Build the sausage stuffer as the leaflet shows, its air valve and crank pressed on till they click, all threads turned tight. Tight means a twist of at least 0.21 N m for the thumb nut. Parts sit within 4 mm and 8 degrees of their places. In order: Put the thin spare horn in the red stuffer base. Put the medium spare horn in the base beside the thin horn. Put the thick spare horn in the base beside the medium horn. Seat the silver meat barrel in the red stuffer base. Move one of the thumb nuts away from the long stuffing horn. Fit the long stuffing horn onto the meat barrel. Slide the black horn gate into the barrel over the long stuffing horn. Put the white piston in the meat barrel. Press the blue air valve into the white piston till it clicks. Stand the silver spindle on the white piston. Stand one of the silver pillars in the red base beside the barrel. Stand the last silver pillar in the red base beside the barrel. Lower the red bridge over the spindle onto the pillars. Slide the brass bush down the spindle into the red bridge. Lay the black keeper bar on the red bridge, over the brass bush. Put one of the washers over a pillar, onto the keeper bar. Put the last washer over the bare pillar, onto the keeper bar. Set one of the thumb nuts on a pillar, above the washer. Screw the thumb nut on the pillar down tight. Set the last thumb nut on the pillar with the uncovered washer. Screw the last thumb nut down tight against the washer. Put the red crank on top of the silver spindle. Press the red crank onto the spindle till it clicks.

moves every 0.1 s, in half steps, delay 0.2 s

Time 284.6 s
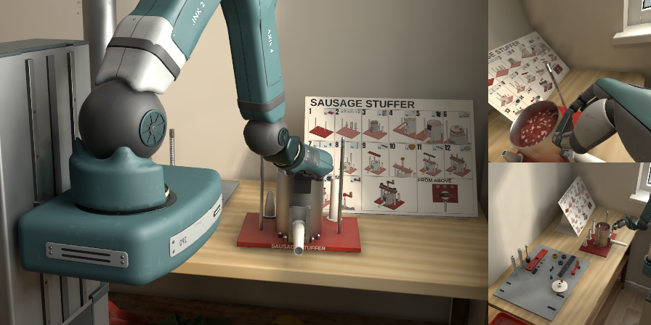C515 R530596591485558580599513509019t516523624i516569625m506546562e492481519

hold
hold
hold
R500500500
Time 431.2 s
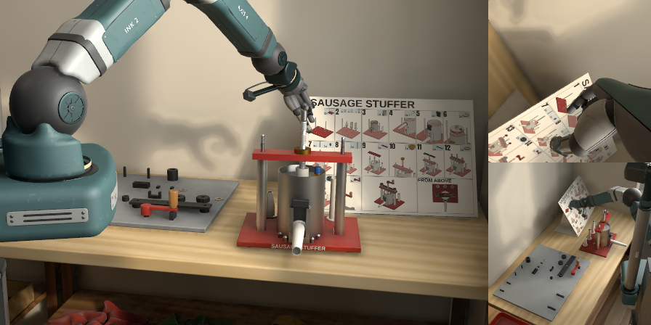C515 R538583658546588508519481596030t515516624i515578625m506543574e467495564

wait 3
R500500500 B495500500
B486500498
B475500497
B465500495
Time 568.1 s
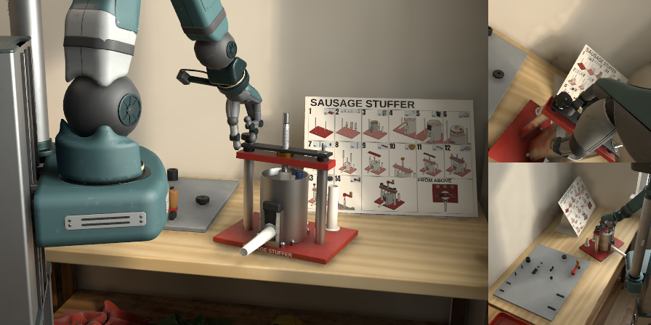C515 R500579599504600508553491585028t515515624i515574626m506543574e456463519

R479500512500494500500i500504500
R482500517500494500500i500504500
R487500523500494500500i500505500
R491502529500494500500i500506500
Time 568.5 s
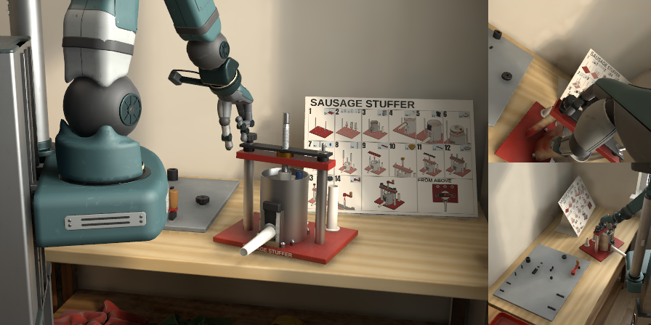C515 R496580599504600508549491587028t515516624i515574625m506543574e455463519

R499500529
R506502529i499508500
R511500524i499509500
R517500520i498508500
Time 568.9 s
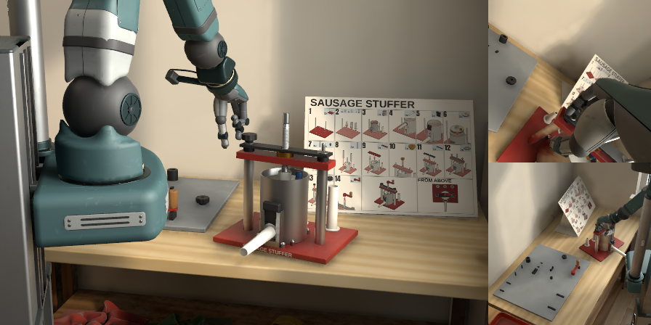C515 R494580604504600508546491588028t515516624i516574625m506543574e455463521

R523500513500504500500i498506500
R525500508
R525500501500506500500i499501500
R524500497500506500500i500497500
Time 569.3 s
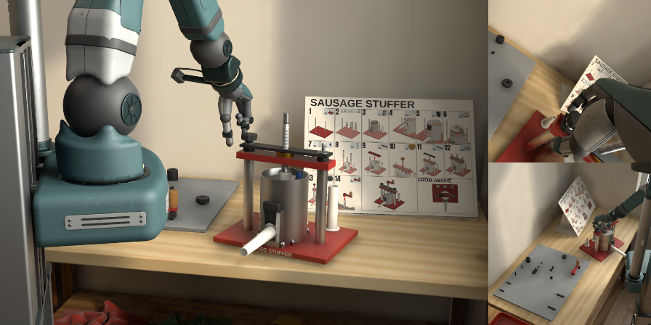C515 R497580608504600508546491588032t515516624i515583625m506543574e457464525

R522500503i501495500
R518500510500502500500
R512500510
R505500504
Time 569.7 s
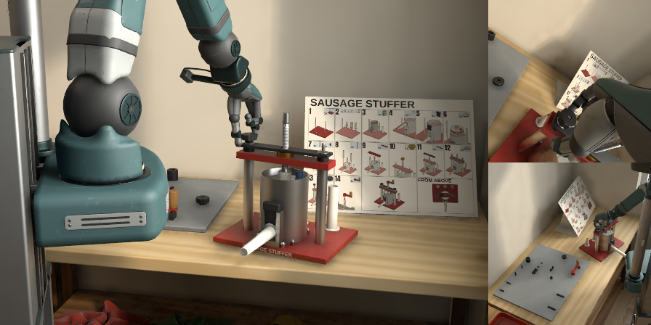C515 R501580609504600508549491587031t515515624i514581625m506543574e459465526

hold
hold
R500498506489488496500t500502500i500497500
R498498512478474491500t501512499i502487499m500500498
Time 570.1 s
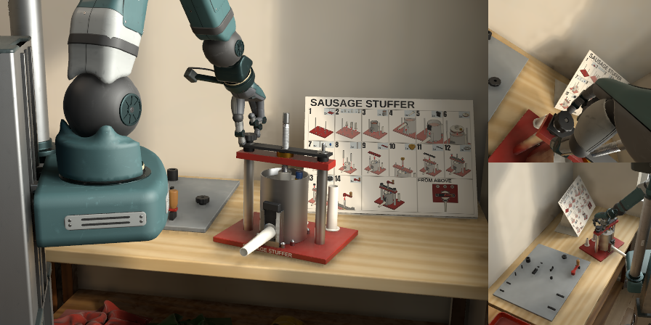C515 R503580610504600507550492586030t515515624i515579625m506543574e460465527

R495498511477460480500t500503500i500497500m500501500
R492500506482452469500t501515498i502486498m500500498
R492500500488448463500t499498501i499503501m500500501
R492502498493448460500i499497501
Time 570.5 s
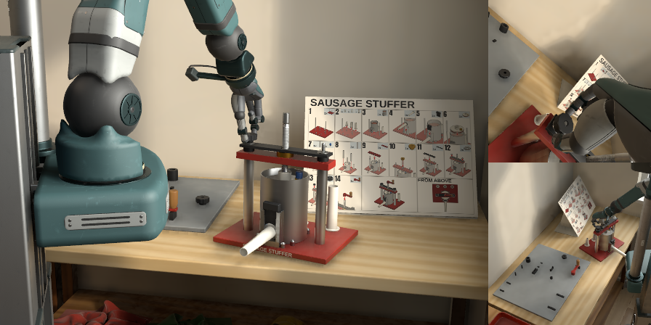C515 R503579611508600498539498592021t516521624i516572625m506543573e460465529

R492502500499458464500t499502500i499498500
R494502500500470473500t501518496i502482495m500500498
R496500499501484484500t503531490i505471489m500500497
R498500499t503532489i505471488m500500497
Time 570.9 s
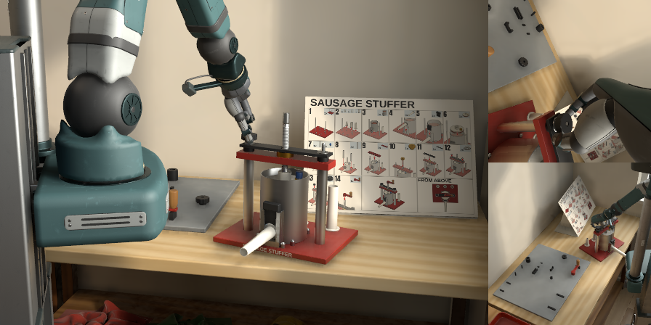C515 R502580611537593500501500600019t515522624i515569626m506543574e459465528

Rm500500497
R498500499499502502500m500500497
R502498501500508508500m500500497
R504498501499518516500t505531488m500500497
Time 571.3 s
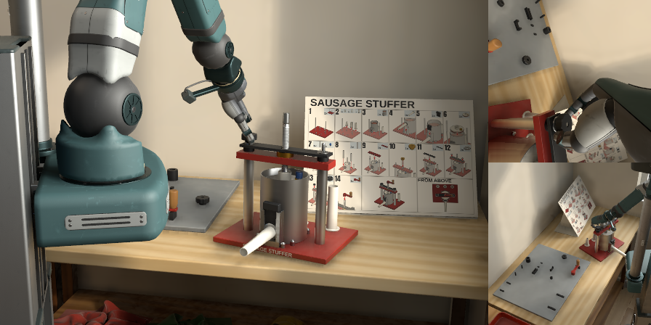C515 R502580611544590503493500600013t514525624i515565624m506543571e458465528

R506498502501528525500
R506496502503538532500m500500497
R508496500505542533500
R508498500507544531500
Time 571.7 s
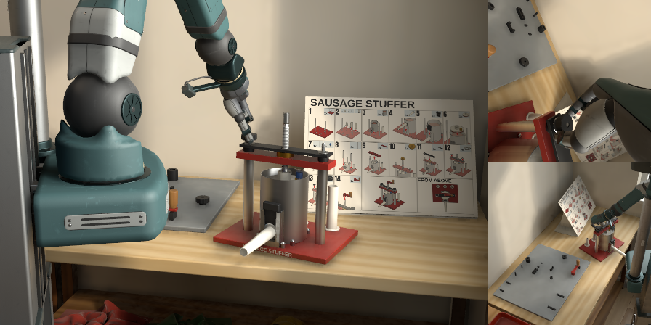C515 R502580611534594499505500600013t514526624i515565624m507543567e459465529

R507498498510544530500m500501498
R507498498512544529500
R507500498513544527500
R506500495515544528500
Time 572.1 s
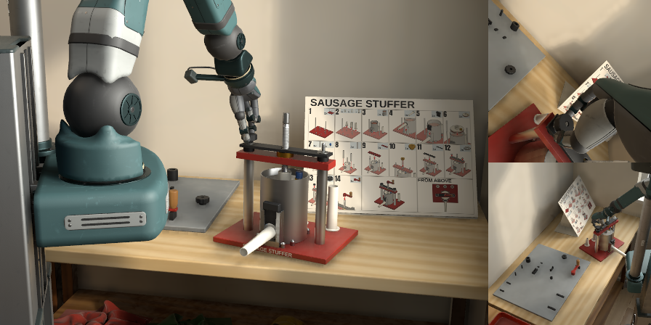C515 R502580611511599496534500594013t514526624i515565624m507544564e460466529

R506500495517546526500
R506500495521546525500
R504500493522544524500
R504502493525540522500
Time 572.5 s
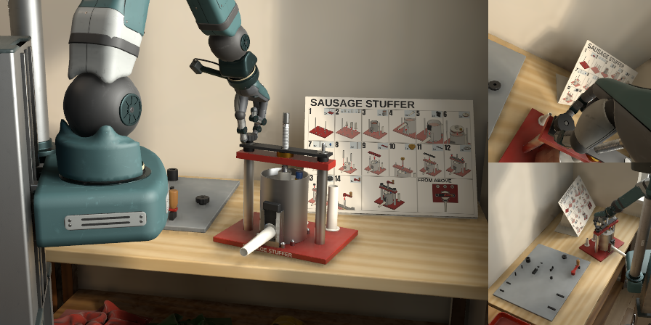C515 R503580611492599506562500578014t514526624i515565624m507544563e461465529

R502502494522534517500
R502500494519526512500
R501500496510514507500
R501500498
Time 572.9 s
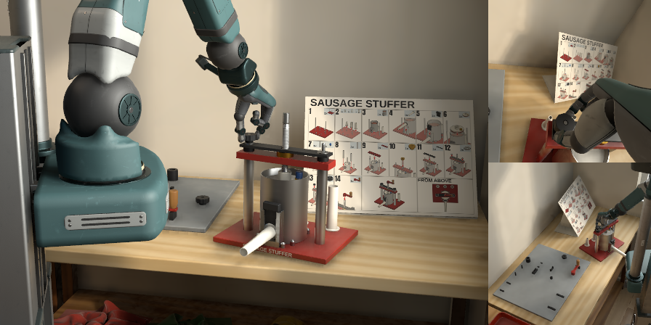C515 R503580611481595526582500558014t514526624i515565625m507544563e460465527

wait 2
Rt502516496i502485496
Rt499500500i499500500
Rt500498500i500502500
Rt500496500i500504500
Rt500494500i500506500m500499503
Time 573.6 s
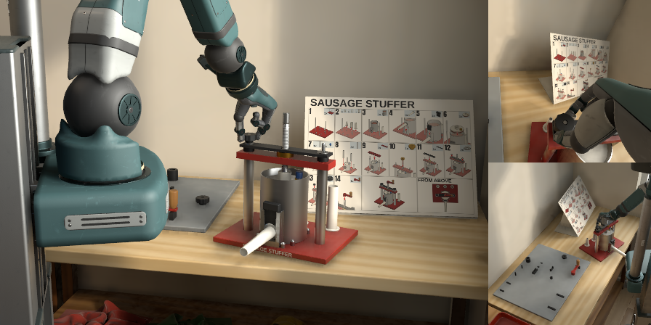C515 R503580610480593532585500553015t514525624i515566625m507544563e460465527

Rt501494500i500507500m500500506
Rt501497500i500504500m500500506
Rt501500500m500500506
R499500502495494496500m500500505
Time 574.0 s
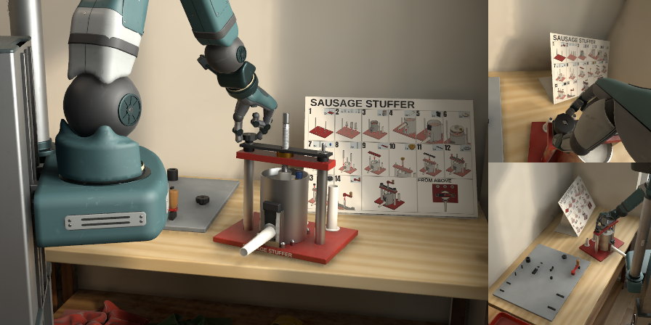C515 R503580610480593532585500553023t514519624i515572625m507544566e460465527

R499498504486482490500
R498498506478466483500m500500503
R496496507472452475500
R494498506470444470500
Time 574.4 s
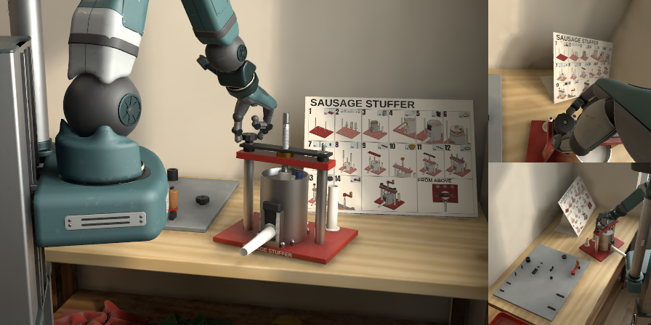C515 R503580611481594527582500557024t515519624i515574625m507544573e460465527

R494498506473438466500
R494500506478438464500
R492500504481438461500
R491500501486438458500
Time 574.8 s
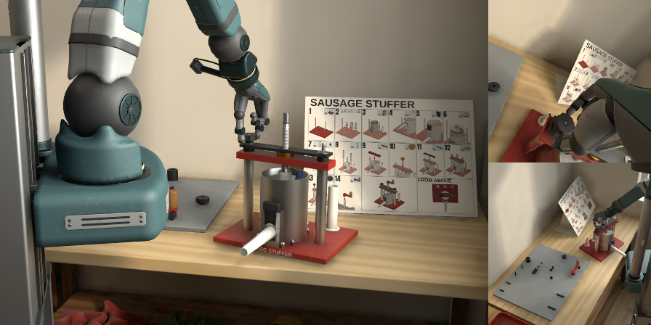C515 R503579611496600503556500583024t515519624i515574625m507544574e460465529

R489500501491440455500
R490502499494446458500t500504500i500496500
R490502497497458463500
R494502498499472475500t500504500i500496500
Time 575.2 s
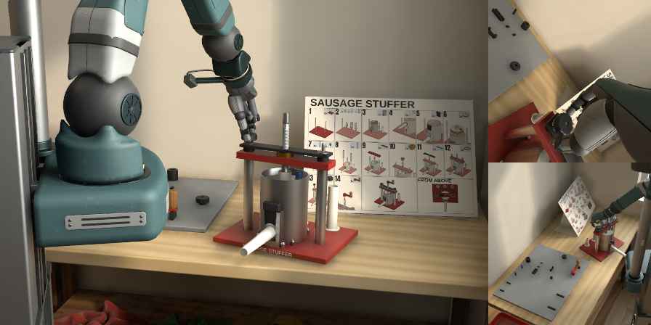C515 R503579611522597496520500598024t515519624i515574625m507544574e459465529

Rt500504500i500496500
Ri500496500
Rt500499500i500496500
R500500500501504504500t500498500i500496500
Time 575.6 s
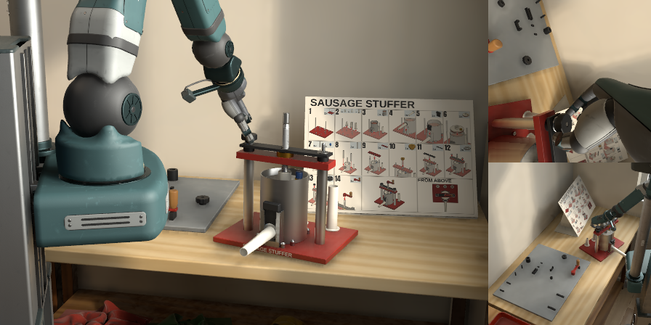C515 R502580611544590503493500600018t515524624i515570625m507544574e458465528

R502498501500512513500t501506499i501495499
R504498501500524521500t502519496i503484495m500500497
R506498502501534530500t503530491i505474490
R508498500503540532500t503531489i504471488m500500497
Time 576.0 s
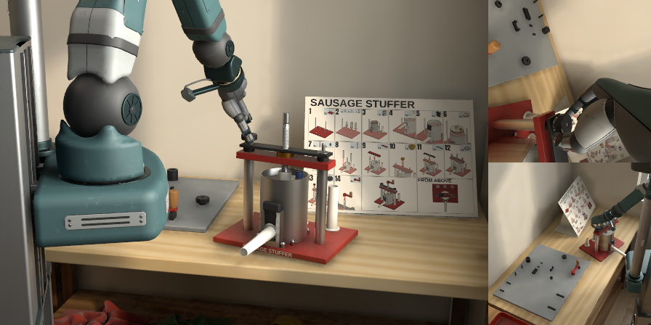C515 R502580611542591502495500600017t515523624i515567625m507544574e458465528

R508498500505542533500t504532488m500500497
R504500499507544531500t506531488i500471487m500500497
R504500499510544530500t508531488m500500497
R507500498512546529500t511531488m500500497
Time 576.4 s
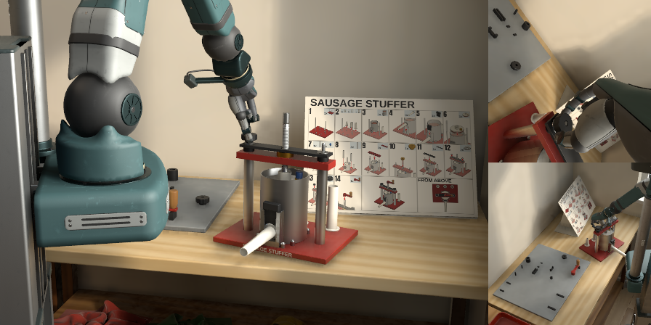C515 R503579611519598496523500597012t512526624i523564625m507544571e460465529

R508498496515546528500t510532488i503472488m500500497
R506500494517544526500
R504500495520544525500i504472488m500500497
R501500496522544524500i499471487m500500497
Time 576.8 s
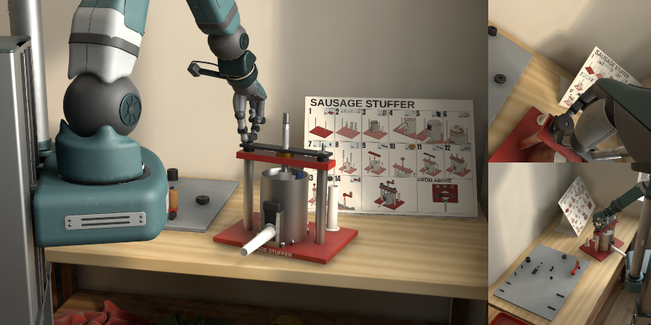C515 R503580611498600501553500585013t515526624i516565625m507544567e460466529

R502500494525542522500
R504502493523538520500t510531488m500501498
R502502494520530517500t508531488i504472488
R501500496514520510500
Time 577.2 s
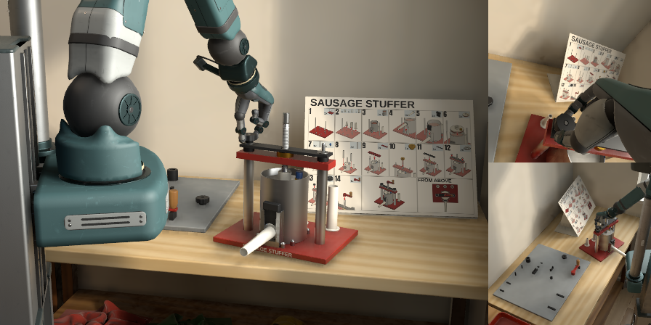C515 R503580611484597519576500565013t514526624i516565625m507544564e460465528

hold
R500498500502502501500
hold
R499498502
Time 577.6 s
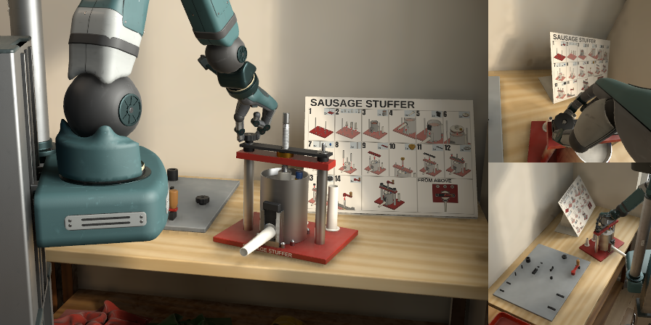C515 R503580610480593531585501552014t517526624i518565625m507545562e461465527

Rt502516496i500485495
Rt499500500i499500500
Rt500498500i500502500
Rt500496499i501504500
Rt501494500i501507500m500499503
Rt499494500i499507500m500499507
Rt499497500i498504500m500498507
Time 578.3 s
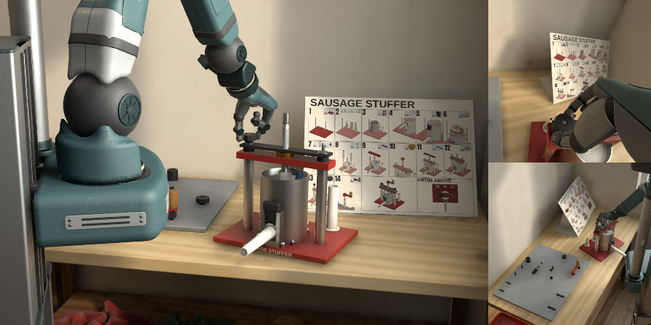C515 R503580610480593532585500552018t517523624i518568625m507545562e461465527

Rt499500500m500499507
R498500499497494497500t499502500m499500505
R497500503488482490500i499500500
R498498506478466483500m500501502
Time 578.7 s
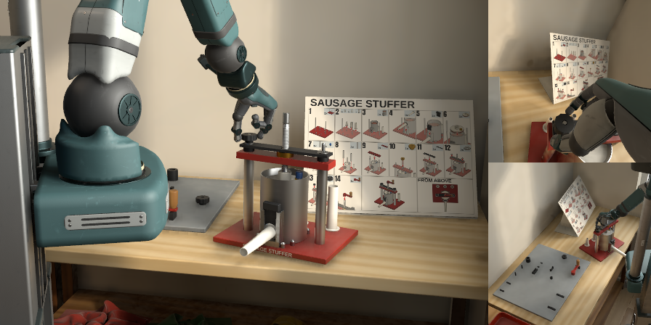C515 R503580611480593532585500553025t516518624i516574625m507543570e460465527

R498496508470452474500
R495498509470442468500m500500501
R494498506473438465500
R492500506478438464500
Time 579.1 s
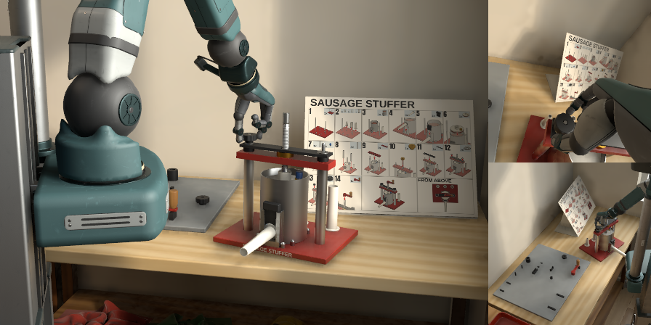C515 R503580611486598515572500569024t516520624i515574625m506544573e461465528

R491500503480438462500
R491500503486438458500
R490500499491440455500
R490502497494446458500t500504500i500495500
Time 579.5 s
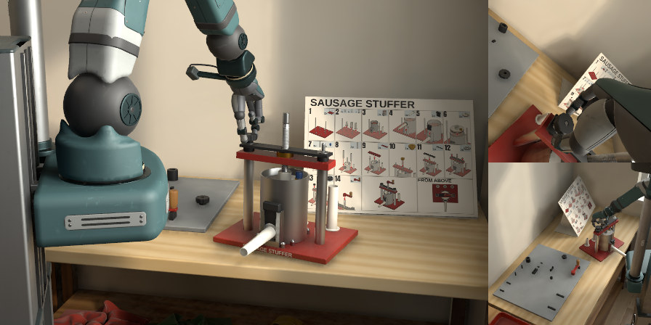C515 R503580611510599497535500593023t516520624i515574625m506543574e460466529

R492502498496458465500
R494502500499474477500t500504500i500495500
R496500499502488488500t500504500i500495500
R498500499t500499500i500495500
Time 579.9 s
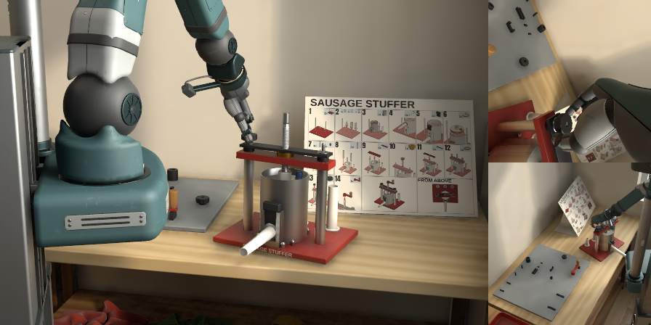C515 R502580611539592500499500600019t516522624i515571625m506543574e459465528

R500500500i500495500
R501500503498506506500t500505499i501494499
R502500501498514512500t501519495i502483494m500500498
R504498499500524521500t502530491i504473489m500500497
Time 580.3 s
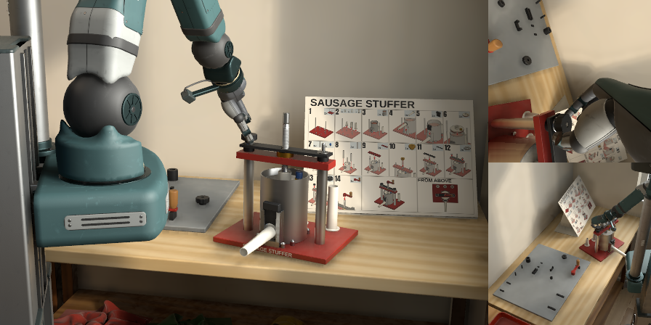C515 R502580611544590503493500600017t515523624i515567626m506543574e458465528

R506498500502534528500t503532489i504471487m500500497
R508498500503540532500i506470487m500500497
R508498500506544533500t504531489m500500497
R506498500507544531500m500500497
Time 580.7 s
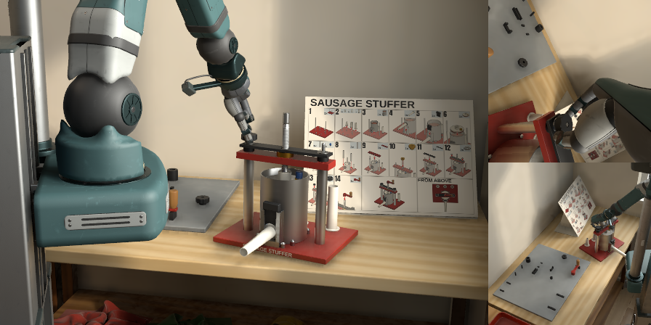C515 R502580611531595498508500600013t514526624i516565625m506543571e459465529

R507498498510544530500t505532488m500500497
R508500496512544529500
R506500495515544528500t506532488m500500497
R506500495517544526500
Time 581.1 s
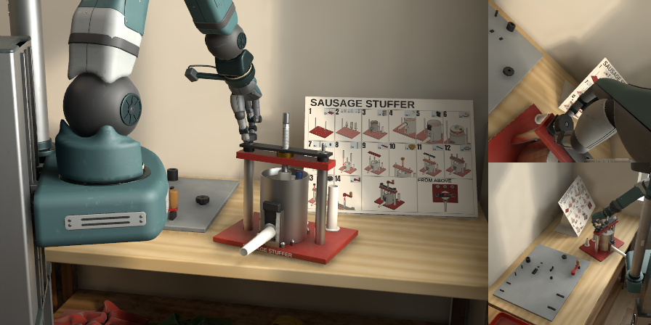C515 R502580611508600497538500592013t514526624i515565625m506543568e460466529

R506500494520544525500m500500497
R504500493522544524500
R504502493525544522500
R502502492523538520500m500501499
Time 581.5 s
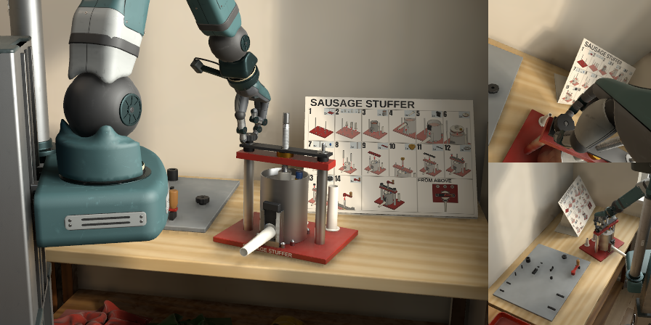C515 R503580611492599507562500578013t514526624i515565625m506543565e461465528

R502502494520530517500
R501500496514520510500
hold
R501500498502502501500
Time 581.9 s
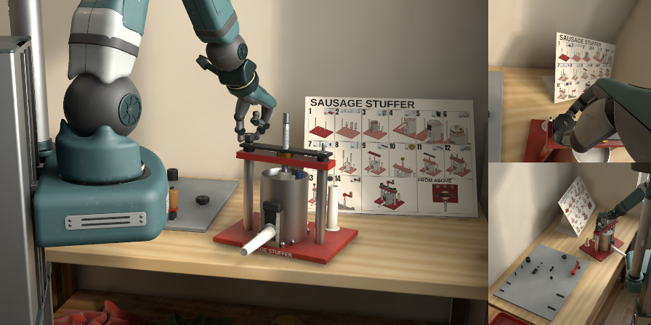C515 R503580611482595526582500558013t515526624i515565625m506544563e460465527

hold
hold
Rt502517495i503484495
Rt499500500i500499500
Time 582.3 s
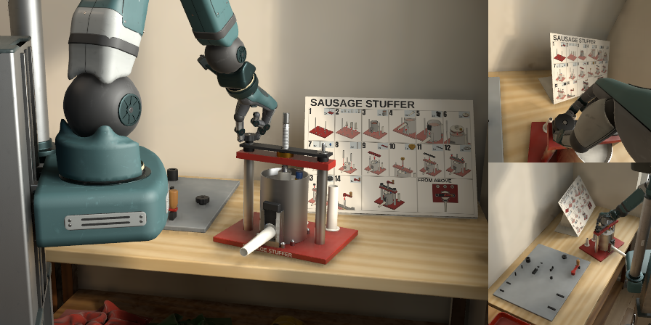C515 R503580611480593532585500553014t515526624i515565625m506544563e461465527

Rt500498500i500502500
Rt500496500i500504500
Rt500494500i500507500m500499503
Ri500508500m500500506
Rt500497500i500504500m500498507
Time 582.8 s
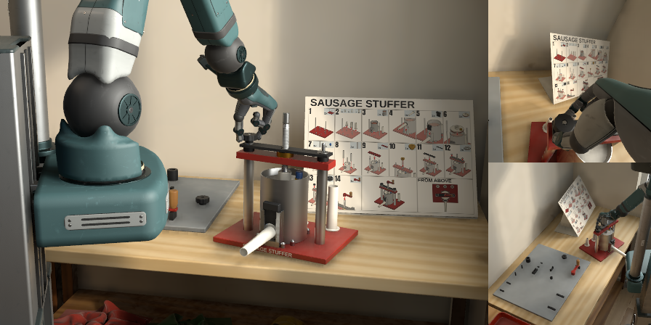C515 R503580610480593532585500553019t515522624i515568625m506544563e460465527

Rt499500500m500500506
R499500502495494496500t500501500m500500505
R499498504486482491500m500501504
R498498506478466483500
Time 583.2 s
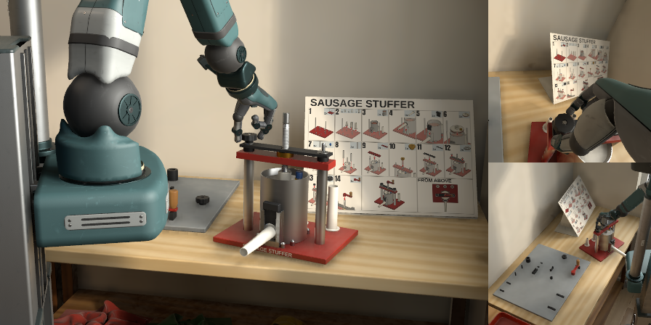C515 R503580610480593532585500553024t515519624i515574625m506543571e460465527

R496496507472452475500
R494498506470442468500
R494498506473438466500
R494500506478438464500
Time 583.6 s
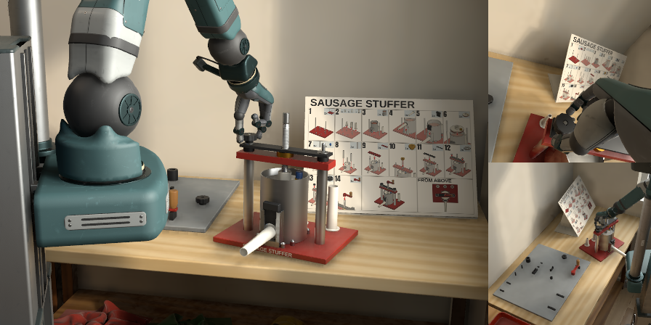C515 R503580611488599512568500573024t515519624i515574625m506544574e461465528

R491500503483438461500
R489500503486438458500
R489500501491440455500
R492502500494448458500t500505500i500496500
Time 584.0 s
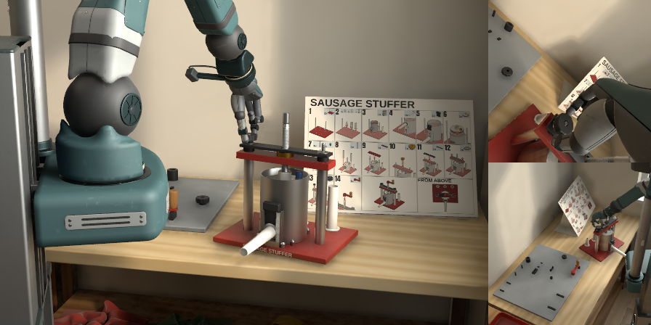C515 R503580611514599496530499595024t515519624i515574625m506544574e460466529

R492504498496458465500
R494502498499472477500t500505500i500496500
R496500499502488488500t500504500i500496500
Rt500499500i500496500
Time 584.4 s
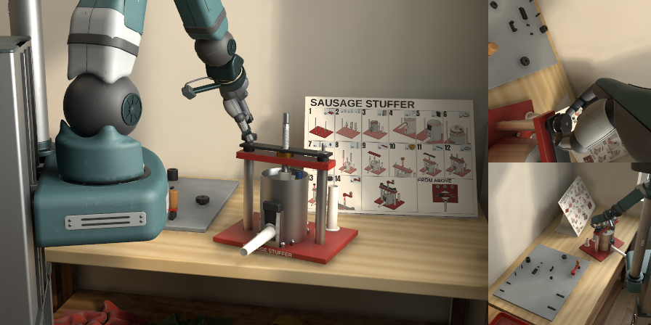C515 R502580611541591501496500600019t515523624i515571625m506544574e459465528

R500500500500500500500i500496500
R502500501499504504500i500495500
R502500501498512512500t500506499i500496499
R504498501499524523500t501519495i502484495m500500498
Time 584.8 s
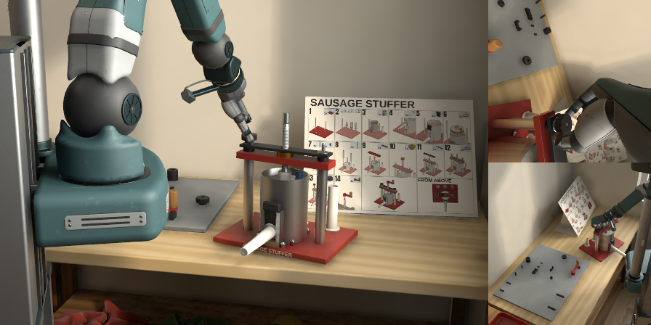C515 R502580611544590503493500600017t515523625i515568625m506544574e458465528

R506498502501534530500t503529491i505474490m500500497
R508498500505540533500t504532489i505471488m500500497
R508498500506544533500i504471488m500500497
R506498500507544531500m500500497
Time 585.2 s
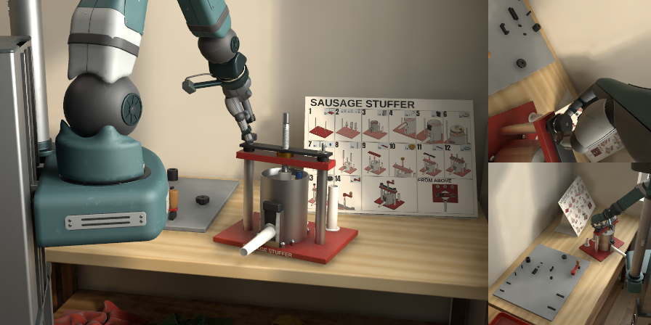C515 R502580611528596497512500599014t514525624i519565625m506544572e459465529

R507498498510544530500t506532488m500500497
R508498496512544529500m500500497
R508498496515544528500
R506500495517544526500t505531488m500500497
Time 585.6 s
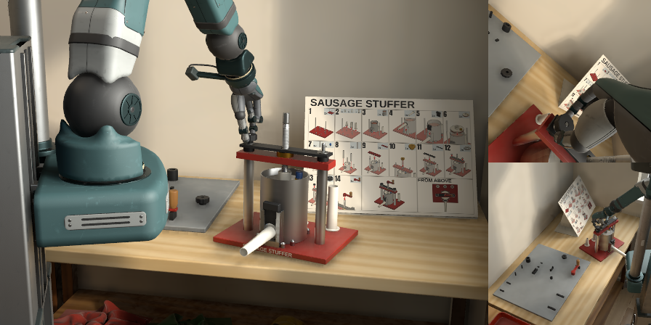C515 R502580611508600497538500592014t514526624i515565625m506544569e460466529

R506500495520544525500
R504500493522544524500m500500497
R504502493525544522500
R504502493523538520500
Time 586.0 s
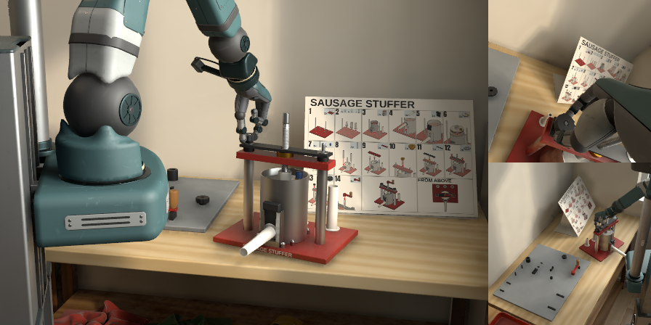C515 R503580611488599511568500573013t515526624i515565625m507544565e461465529

R502500494520530517500m500501499
R501500496514520510500
hold
R501500498502502501500
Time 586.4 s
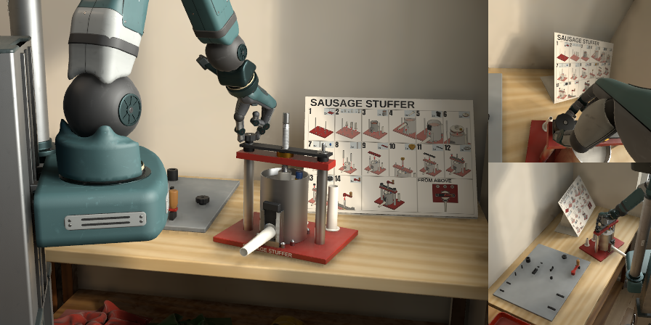C515 R503580611481594528583500556013t515526624i515565625m507544563e460465527

hold
hold
Rt502516496i503484495
Rt499500500i500499500
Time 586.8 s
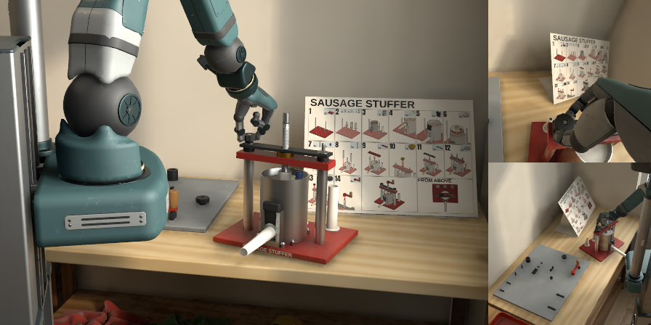C515 R503580610480593532585500553014t515526624i515565625m507545563e460465527

Rt500498500i500502500
Rt500496500i500504500
Rt500493500i500507500m500499503
Rt500494500i500508500m500499506
Rt500497500i500504500
Rt500501500m500500506
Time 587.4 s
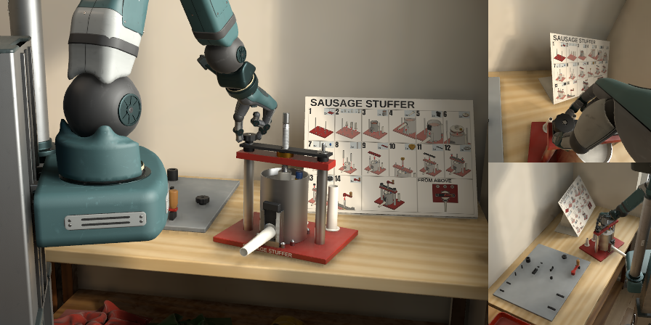C515 R503580610480593532585500553019t515523624i515569625m507545563e460465527

R499500502495494496500m500500506
R499498504486482491500
R498498506478466483500
R498496508472452475500
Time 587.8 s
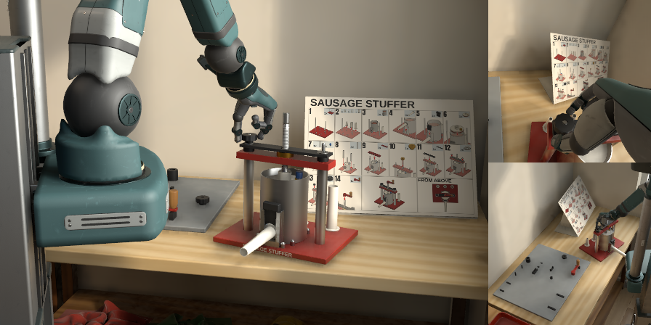C515 R503580610481593531584500554024t515519624i515574625m507544571e460465527

R496498507470442468500
R494498506473438466500
R492500506478438464500
R491500503481438461500
